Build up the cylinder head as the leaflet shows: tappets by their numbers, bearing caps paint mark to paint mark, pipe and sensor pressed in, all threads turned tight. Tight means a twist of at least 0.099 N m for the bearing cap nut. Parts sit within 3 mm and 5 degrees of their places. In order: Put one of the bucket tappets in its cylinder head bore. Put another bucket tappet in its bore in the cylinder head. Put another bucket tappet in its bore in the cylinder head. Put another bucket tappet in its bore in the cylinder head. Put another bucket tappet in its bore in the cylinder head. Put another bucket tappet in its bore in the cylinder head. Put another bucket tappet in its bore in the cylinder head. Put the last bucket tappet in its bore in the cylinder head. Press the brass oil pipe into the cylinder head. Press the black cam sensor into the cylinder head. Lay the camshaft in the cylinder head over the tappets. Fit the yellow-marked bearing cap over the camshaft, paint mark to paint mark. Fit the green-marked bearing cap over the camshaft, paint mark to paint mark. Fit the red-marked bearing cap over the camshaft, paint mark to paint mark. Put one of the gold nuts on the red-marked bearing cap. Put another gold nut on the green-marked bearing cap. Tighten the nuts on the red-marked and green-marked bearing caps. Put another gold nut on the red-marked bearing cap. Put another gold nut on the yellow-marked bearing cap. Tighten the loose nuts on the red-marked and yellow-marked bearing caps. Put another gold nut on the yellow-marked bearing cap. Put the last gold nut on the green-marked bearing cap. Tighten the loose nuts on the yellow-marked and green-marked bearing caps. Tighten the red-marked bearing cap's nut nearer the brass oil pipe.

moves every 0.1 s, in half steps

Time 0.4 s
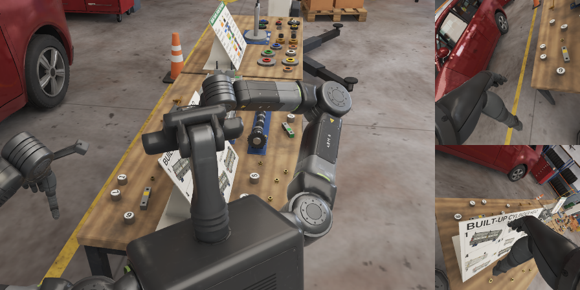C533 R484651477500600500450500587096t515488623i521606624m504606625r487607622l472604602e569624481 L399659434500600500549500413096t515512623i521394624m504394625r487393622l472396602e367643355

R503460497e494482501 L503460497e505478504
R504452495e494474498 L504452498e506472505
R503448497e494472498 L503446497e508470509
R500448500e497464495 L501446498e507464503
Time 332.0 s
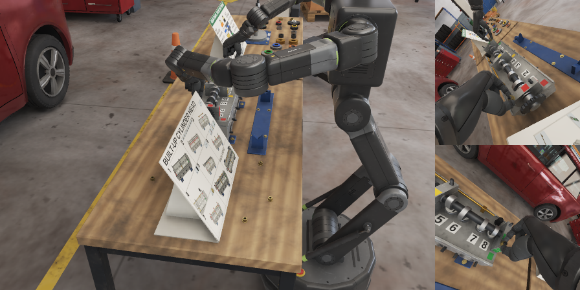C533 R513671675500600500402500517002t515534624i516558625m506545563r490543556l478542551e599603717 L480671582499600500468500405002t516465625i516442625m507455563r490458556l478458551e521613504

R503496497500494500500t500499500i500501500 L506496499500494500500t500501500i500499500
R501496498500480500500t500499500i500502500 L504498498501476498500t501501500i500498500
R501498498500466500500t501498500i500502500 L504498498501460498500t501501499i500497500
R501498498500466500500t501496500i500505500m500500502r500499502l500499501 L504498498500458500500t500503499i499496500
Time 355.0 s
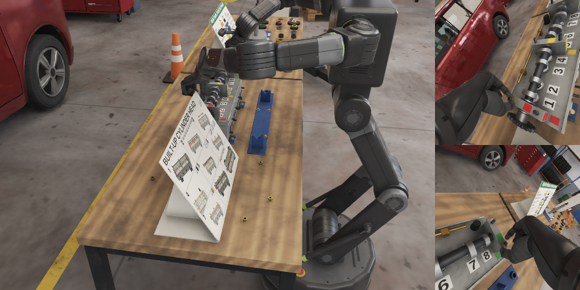C533 R513671675500600500459500591011t514528624i515566625m507544574r490540566l478539559e577606708 L480671581500600500565500424004t515468625i516442626m506456574r490460566l478460559e524598493

L503500497500506500500t501487496i502513495m500500498r500499498l501500498
L504500498500526500500t503478492i504520491m500500497r500500497e499490504
L504498498499546502500t503477491i504522490m500500497r500500497l501500497
L503498500499558502500t503477491i504523489m500500497r500500497e497526503
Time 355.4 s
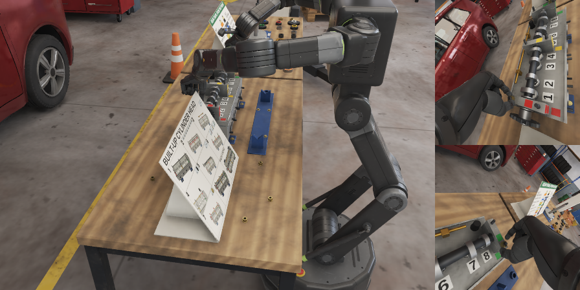C533 R513671675500600500459500591011t514528624i515566625m507544574r490540566l478539559e577606708 L480671581500600499546500411000t517465624i518443626m507456571r490460563l479460557e524597494

L503498500500564500500t501478491m500500497r500500497l500500498e500564500
L504498498501568498500m500500497r500500497l500500498
L504498498501568498500i504523490m500500497r500500497l500500498
L504498501502566501500
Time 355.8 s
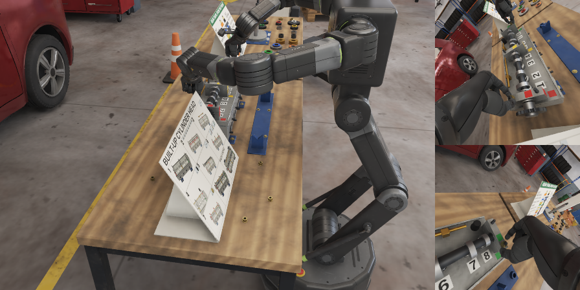C533 R513671674500600500459500591011t514528624i515566625m507544574r490540566l478539559e577606708 L480671581500600500500500400000t520464624i516442626m507456567r490460559l479460554e523608496

L506498499502544501500t495479492m500500497r500499498l500499498
hold
Lm500500497r499499498l500499498
hold
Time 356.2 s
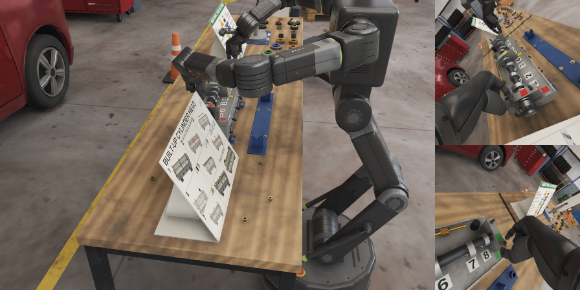C533 R514671674500600500459500591011t514528624i515566625m507544574r490540566l478539559e577606708 L482671581501600500486501401000t517460623i519455622m507456564r490459557l478459552e523611499

Lt500481492m500499498r500499499
Lt501487495i500506497m500500501r500500501l500500501
Lt500500499i499493501m500500506r500501506l501501504
L487494503t499509501i498482504m500502508r500501505l501502507
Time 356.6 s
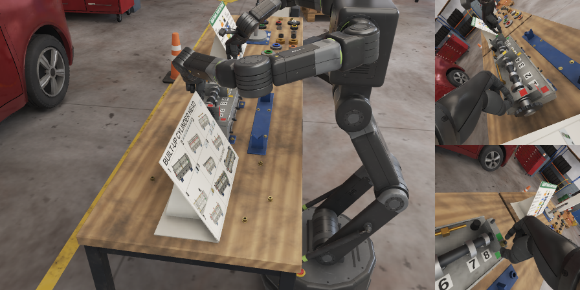C533 R514671674500600500459500591011t514528624i515566625m507544574r490540566l478539559e577606707 L482671581501600500486501401000t516461623i519455621m507456565r490459559l478459553e523611499

Lt499510501i497479504m500500506
Lt498511502i496478505m500500506r500500502l500501504
Lt500505501i496476505r500500502
Lt500501500i495475505r500500502l500500501
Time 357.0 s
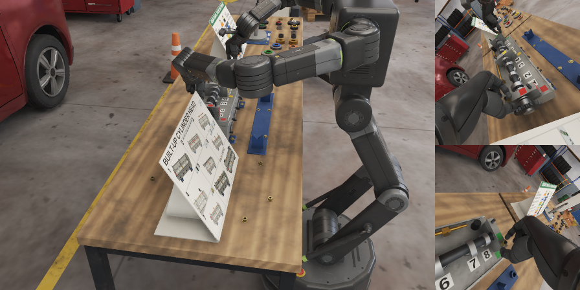C533 R514670674500600500459500591011t514528624i515566625m507544574r490540566l478539559e577606707 L482671580501600500486501401006t515473625i518446622m507457574r490460564l479461559e523611498

Li494473505r500500502
Li496488501r500500502
L500500500499500502500i501506499
Li502511499r500500501
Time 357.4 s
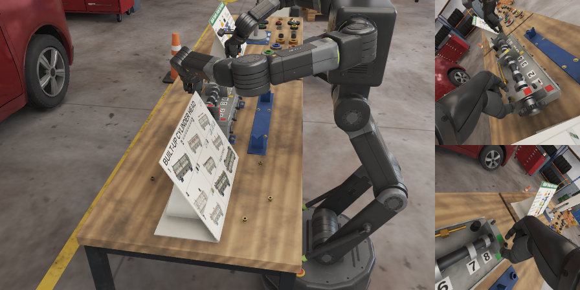C533 R513671675500600500459500591011t514528624i515566625m507544574r490540566l478539559e577606708 L480671582500600500486500401015t515472624i514428626m507456575r490460566l479461560e522611499

Li501509499
Li500505500
Li500502500
L500498500500484500500
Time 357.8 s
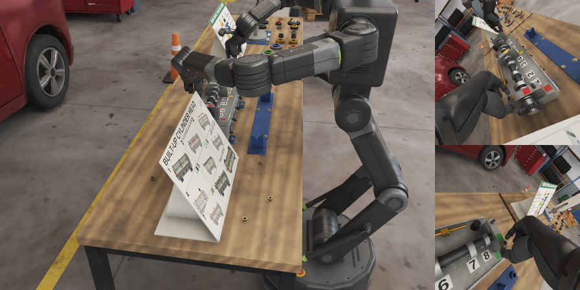C533 R513671674500600500459500591011t514528624i515566625m507544574r490540566l478539559e577606708 L480671582500600500487500401011t515472624i515434626m507456575r490460566l479461560e522611499

L501498498500450500500
L500498497500428500500e510454465
L503496497500428500500
L504496498500436500500
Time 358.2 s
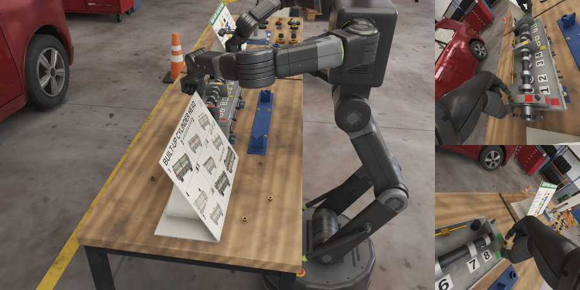C533 R513671674500600500459500591011t514528624i515566625m507544574r490540566l478539559e577606708 L480671581500600499535499406011t515472624i515434626m507456575r490460566l479461560e524603493

L503498500500440500500
L503498500500444500500
L502498501502460501500e498484506
L501498498502480501500
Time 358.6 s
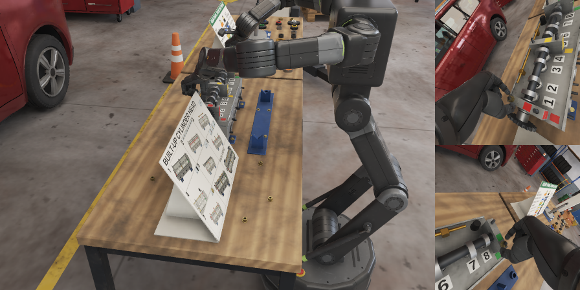C533 R513671675500600500459500591011t514528624i515566625m507544574r490540566l478539559e577606708 L480671581499600500564500423011t515472624i515434626m507456575r490460566l479461560e524597493

hold
hold
L501498498500502500500i500501500
L503498500500504500500t500496500i501506500
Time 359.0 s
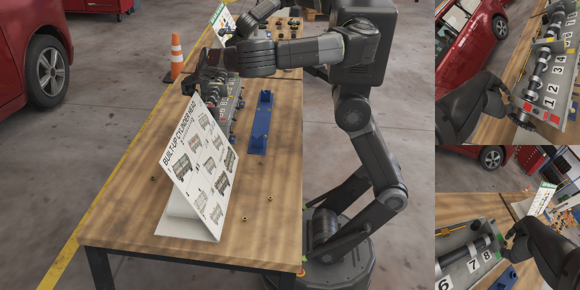C533 R513671674500600500459500591011t514528624i515566625m507544574r490540566l478539559e577606708 L480671581499600500564500423011t515472624i515435626m507456575r490460566l479461560e524597493

L502498501500506500500
L502498501500506500500t500496500i500506500
Lt500496500i500506500
Lt500496500i501506500
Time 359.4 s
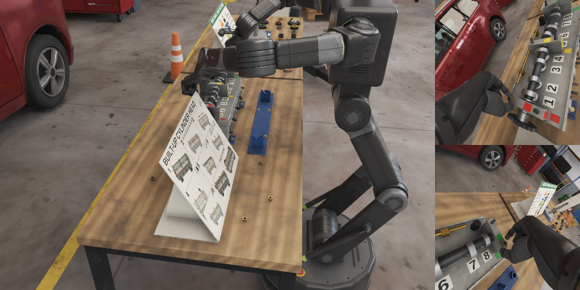C533 R513671674500600500459500591011t514528624i515566625m507544574r490540566l478539559e577606708 L480671582500600500561500421003t515468625i516442626m507456575r490460566l479461560e524597494

L503498497t500501500i501507500
L503498497500502500500t501492498i502509497m500500499r500500499l500500499
L503500497500506500500t502483494i503518492m500500497r500500497l501500498
L503500497498526499500t503476491i505524488l501500497
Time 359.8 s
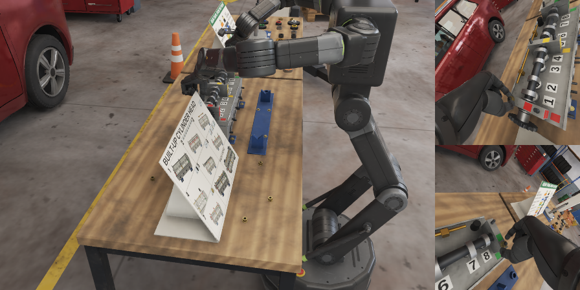C533 R513671675500600500459500591011t514528624i515566625m507544574r490540566l478539559e577606708 L480671582500600500558500418001t515466624i516443626m507456573r490460564l479461558e524597494

L503498497498546499500i504523489m500500497r500500497
L501498498500560500500i505524489m500500497r500500497l501500497
L503498497502566501500t501477491m500500497r500500497e498562506
L504498498503568500500m500500497r500500497l500500498
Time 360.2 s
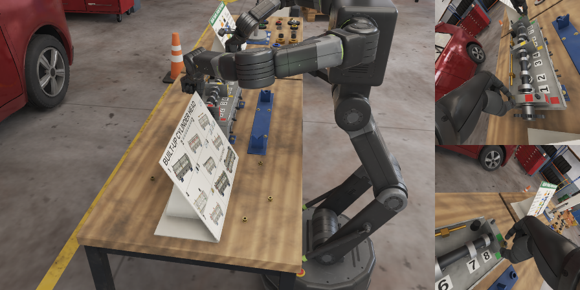C533 R513671675500600500459500591011t514528624i515566625m507544574r490540566l478539559e577606708 L480671581500600500518500402000t519465624i516443626m507456569r490460560l480461555e524603494

L504498498501566498500t498478491m500500497r500500497l500500498
L506498499500556500500
L507498501500532500500t494479492i505525489m500500497r500499498l500499498
hold
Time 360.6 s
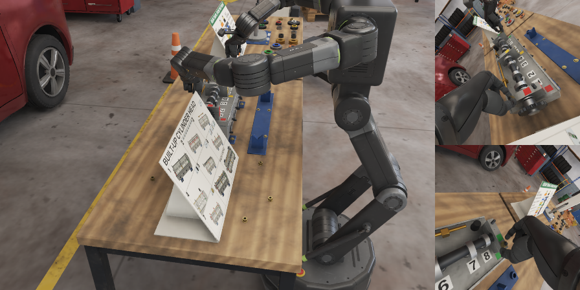C533 R513671675500600500459500591011t514528624i515566625m507544574r490540566l478539559e577606708 L480671582501600501486501401000t521465624i516444626m507456566r491460558l479460552e522610499

Lt492479491i505525488m500500497
Lt494479491i504522489m500499498r499499499l500499499
Lt497488496i502512495r500499499
L487496497t502499500i500500501m500500501r500500501l500500501
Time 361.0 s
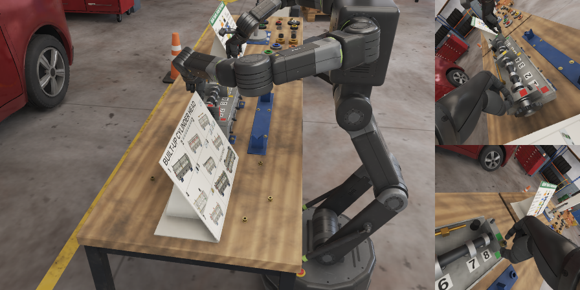C533 R514671674500600500459500591011t514528624i515566625m507544574r490540566l478539559e577606707 L482671581502600500486500401000t515462623i518456621m507455563r490459557l478459551e523611499

Lt503504501i497486504m500501504
Lt502509501i497480504m500500506r500502503l500501503
Lt500507500i496476503m500500506r500501505l500501503
Li496475504m499500506
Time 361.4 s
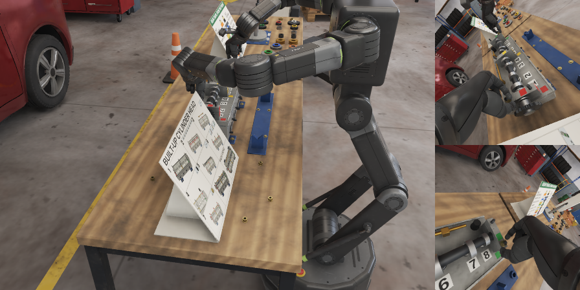C533 R514671674500600500459500591011t514528624i515566625m507544574r490540566l478539559e576606707 L482671581502600500486500401002t517470625i518451621m507456569r491460560l478460554e523610499

Lt498501500i495473504l501502503
Li495472505r500500502l501501503
Lt499500500i494470505m500500501r500500502
R497492503 L492492507i498490502r500500502
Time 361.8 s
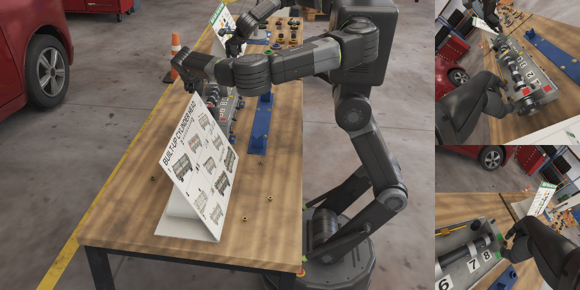C533 R513671675500600500460500591011t514528624i515566625m507544574r490540566l478539559e577606707 L480671582501600500486500401018t515472624i513420626m506456573r491460564l479462558e522610499

R502470501 L500470500i501509500m500500501r500500502l500500501
R507450488500496500500 L505442494500500503500i502514499e498470493
R513442462500484500500 L510420490500504503500i501511499m500500501l500499501e499458492
R514450434500472500500 L516410480500508500500e504454483
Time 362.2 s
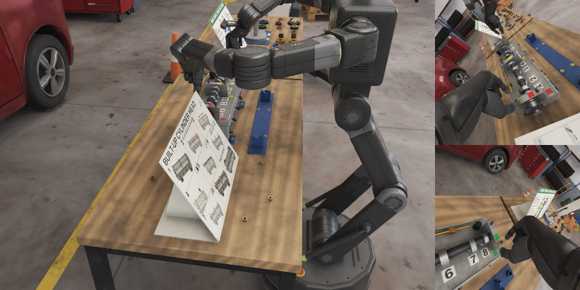C533 R514661670500600500452500588011t514528624i515566625m507544574r490540566l478539559e577603708 L481658581499600500484500401012t515472624i515433625m506456574r491460566l479461559e522605498

R515472412500464500500e469490481 L526410464500510500500i500503500
R520498395501462498500 L539430442498512499500
R519504387500462500500 L553454425500514500500
R522516387500462500500 L563494412501514498500
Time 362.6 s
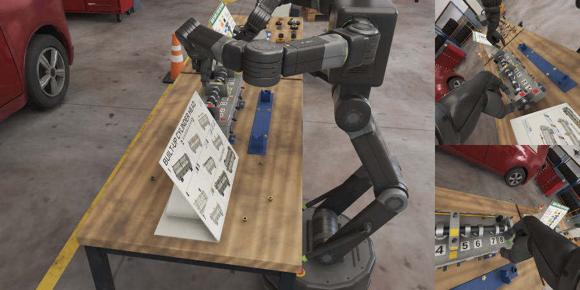C533 R518661648500600500430500571011t514528624i515566625m507544574r490540566l478539559e569602702 L490646568499600500475500403011t515472624i515435626m506456574r491460566l479461559e528598487

R521518388500464500500e444512455 L564518411501512498500
R522522390500466500500e440512444 L563534412498510499500
R521522391499466502500e442516438 L562544414498510499500
R521522394498466499500e446520433 L557548417498510499500
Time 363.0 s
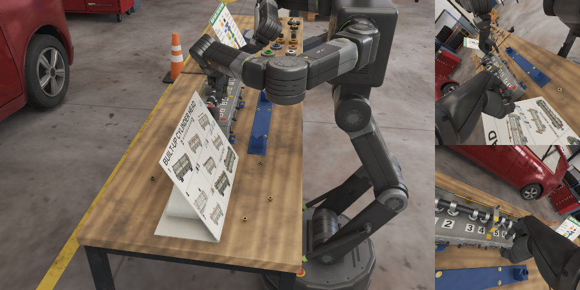C533 R522665624500600501414499551011t514528624i515566625m507544574r490540566l478539559e556605690 L503654549499600500468500405011t515472624i515435626m506456574r491460566l479461559e540601470

R523524392498464499500e448520427 L552552416498510499500
R523524392500464500500e451518424 L548554415500510500500
R520522393499466502500e456518421 L542554413501512498500
R521522394497466500500 L536554414498512499500
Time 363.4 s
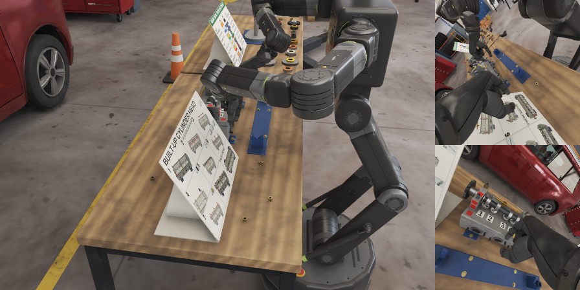C533 R526671600500600500404500527011t514528624i515566625m507544574r490540566l478539559e545609674 L513666530500600501460501408011t515472624i515435626m506456574r491460566l479461559e554604459

R521524394498466499500 L530556411498512499500
R522524397500466500500e473518416 L528558412500512500500
R521526394499464502500e478516413 L523558411500510500500
R520528395499466502500e484520418 L518558411498510499500
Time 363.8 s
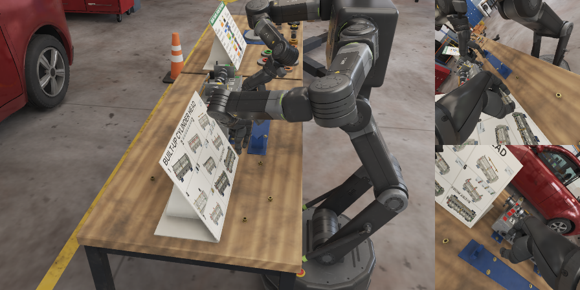C533 R531677577500600501400500501011t514528624i515566625m507544574r490540566l478539559e539614655 L518678511500600501453501412011t515472624i515435626m506456574r491460566l479461559e564606453

R520534398499466502500e490524420 L513560410498512499500
R521540401497464500500e502548430 L509560412499512502500
R518550407498464499500e517580444 L505558411499512502500
R517562416500464500500e531600455 L502558412497512500500
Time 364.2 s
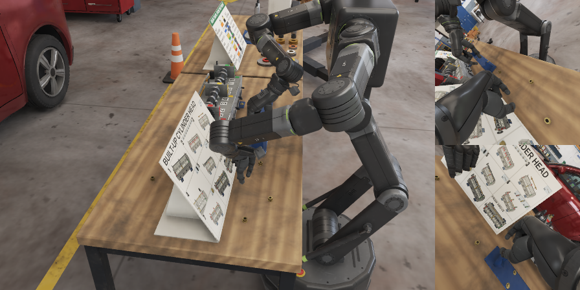C533 R535687556501600501403501475011t514528624i515566625m507544574r490540566l478539559e540624640 L519692491500600501445501416011t515472624i515435626m506456574r491460566l479461559e567607452

R514576432499466502500e541606469 L501560413497512500500
R509576451497472500500e545594482 L499552425500512500500
R506566474497480500500e541576497 L498540442500510500500
R503544493499488502500e530550504 L498524465
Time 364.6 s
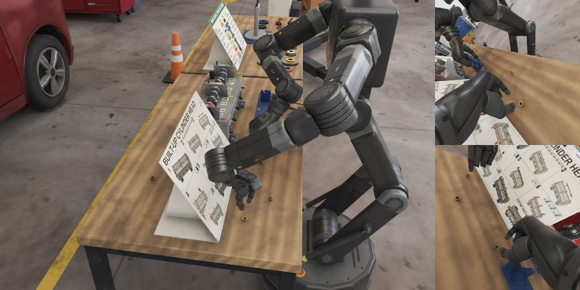C533 R536702546501600501410501457011t514528624i515566625m507544574r490540566l478539559e548643635 L519703476500600501439501421011t515472624i515435626m506456574r491460566l479461559e563611454

R500522503 L501510486497502500500
hold
R500500503
hold
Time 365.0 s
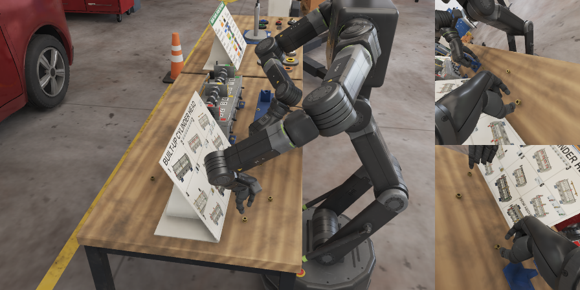C533 R536703546500600500410500456011t514528624i515566625m507544574r490540566l478539559e550646636 L519703475500600500439500421011t515472624i515435626m506456574r491460566l479461559e563612454

L500498500
R500498503
R499498504
hold
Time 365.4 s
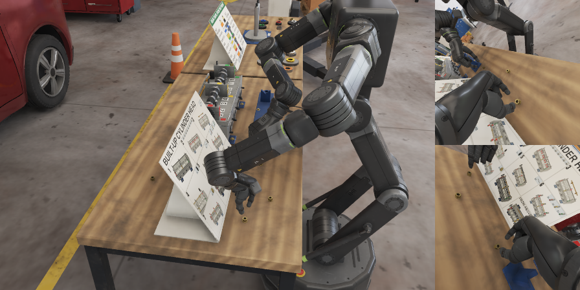C533 R536703546500600500410500457011t514528624i515566625m507544574r490540566l478539559e550646636 L519704474500600500439500421011t515472624i515435626m506456574r491460566l479461559e563612454

hold
hold
L502510501500506500500t500502500i500498500
L500526503500512500500
L500534503500510500500
